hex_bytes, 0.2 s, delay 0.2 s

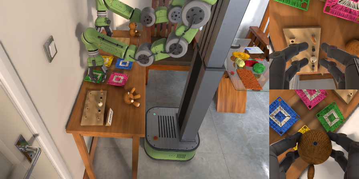R -197 648 1129, 0 94 -33, -76 -21 -62, 43, tips 19 -29 145, 18 30 145, -18 31 145, -18 -30 145. L -197 744 849, 11 96 -25, 99 -11 2, 22, tips 18 19 147, 18 -19 147, -18 -19 147, -18 19 147. Base. Camera 1643, 1 70 72, 100 -2 0

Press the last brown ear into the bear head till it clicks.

81C87484C8338187ABC738008008008008008008008008008008008008267FE87C7F380A73FD26800800800800800800800800800800800800800800800
